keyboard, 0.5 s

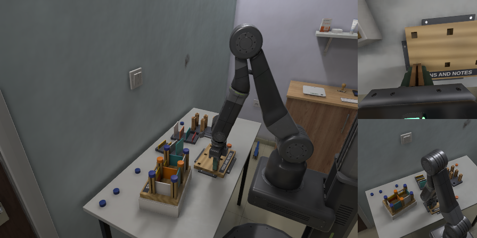R 184 701 836, 0 100 0, 47 0 88, 23. Base. Camera 747, 0 47 88, 100 -1 0

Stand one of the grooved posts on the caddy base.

> a1 r9 z18
